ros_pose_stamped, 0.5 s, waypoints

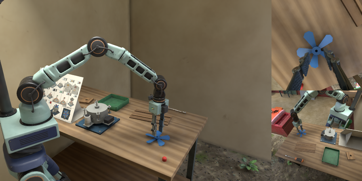R 584 -251 58, 0 0 -100, 99 17 0, 44. Base. Camera -111 -1040 742, 52 76 -39, 82 -57 0
pose: {position: {x: 0.5840, y: -0.2508, z: 0.0580}, orientation: {x: -0.645, y: -0.764, z: 0.002, w: 0.000}}
gripper: {position: 0.0443}
base: {forward: 0.0000, left: 0.0000, turn_left: 0.000}

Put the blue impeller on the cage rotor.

pose: {position: {x: 0.5831, y: -0.2491, z: 0.0341}, orientation: {x: -0.645, y: -0.764, z: -0.001, w: -0.002}}
